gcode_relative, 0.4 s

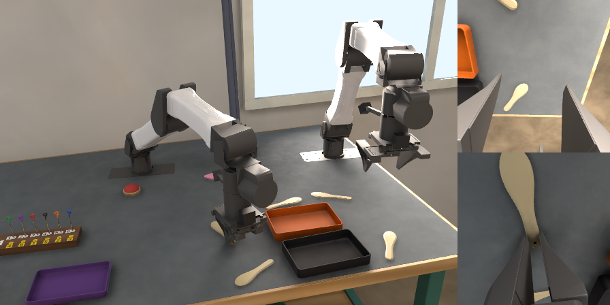R 457 -68 832, 2 1 -100, -37 93 0, 14. L 398 298 948, 1 2 -100, 5 100 2, 75. Camera 1249 -126 1405, -91 7 -42, 10 99 -4

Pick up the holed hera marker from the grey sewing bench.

T1 G91 G1 X0.5 Y-0.5 Z3.5 A-0.4 B0.1 C0.0 S10.7
T2 G91 G1 X-1.4 Y-2.9 Z-0.7 A-0.9 B-0.9 C-0.2 S59.2
